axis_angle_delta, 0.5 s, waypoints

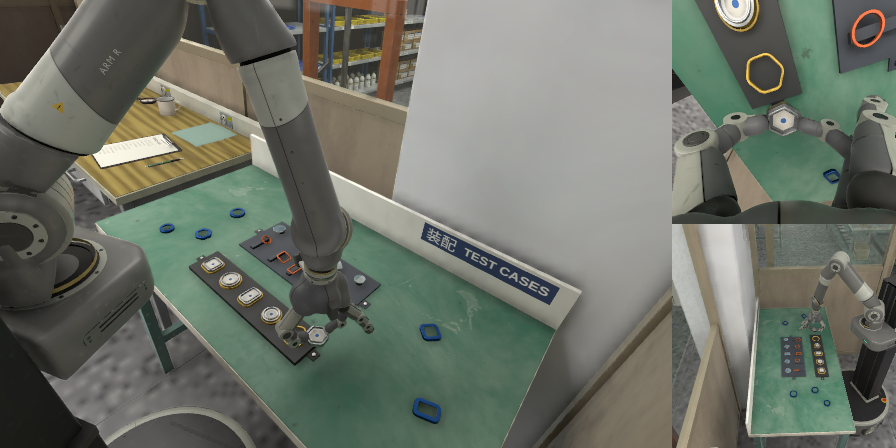R 269 -346 58, 0 0 -100, 70 -71 0, 37, tips 0 -32 158, 30 108 170, 0 28 160, -30 108 169. Base. Camera -180 -493 685, 78 22 -58, 31 -95 6

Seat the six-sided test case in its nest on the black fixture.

position: 1.4 5.5 -2.4; rotation: 0.03 0.02 -1.00 8.4; gripper: 2.2; thumb: 0.0 0.2 -0.1; index: 0.0 0.6 -0.5; middle: 0.0 -0.4 -0.1; ring: 0.0 -0.2 0.1
base: 0.0 0.0 0.0
